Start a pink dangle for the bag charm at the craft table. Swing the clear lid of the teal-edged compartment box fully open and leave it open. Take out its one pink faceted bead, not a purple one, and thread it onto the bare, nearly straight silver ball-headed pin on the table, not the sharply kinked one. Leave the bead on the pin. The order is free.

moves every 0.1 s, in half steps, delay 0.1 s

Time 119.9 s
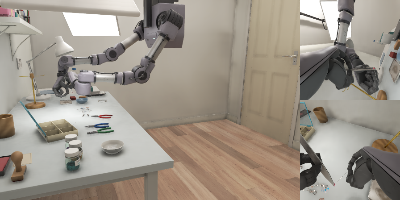C514 R366577591557579476424540449000t516540608i521550609m505545564r488542557l472539552e431513643 L372555585417536543497574433000t515461608i521447609m505456566r488459558l473461553e485539567

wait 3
R502498501
hold
R503498500
hold
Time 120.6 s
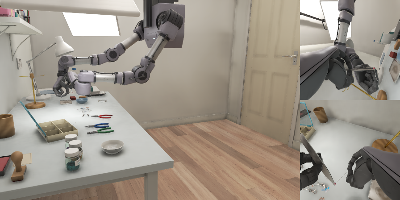C514 R366576591557579476424540450000t516540608i521550609m505545564r488542557l472539552e431514643 L372555585417536543497574433000t515461608i521447609m505456566r488459558l473461553e485539567

R502498501
hold
hold
hold
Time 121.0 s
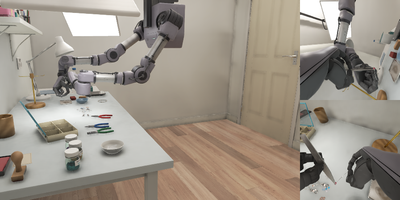C514 R366576591557579476424540449000t516540608i521550609m505545564r488542557l472539552e432515643 L372555585417536543497574433000t515461608i521447609m505456566r488459558l473461553e485539567

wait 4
R503500500
hold
R503500500
hold
